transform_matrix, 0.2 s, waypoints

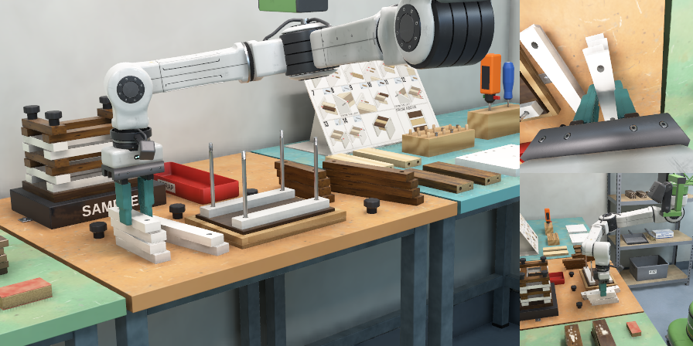R 767 294 866, 1 0 -100, -6 100 0, 29. Base. Camera -577 856 1280, 83 -50 -23, -52 -85 -3
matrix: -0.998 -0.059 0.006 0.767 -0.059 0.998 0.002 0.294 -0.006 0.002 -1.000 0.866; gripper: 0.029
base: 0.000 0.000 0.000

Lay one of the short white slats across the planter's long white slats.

matrix: -0.998 -0.058 0.004 0.767 -0.058 0.998 0.003 0.294 -0.004 0.003 -1.000 0.870; gripper: 0.000
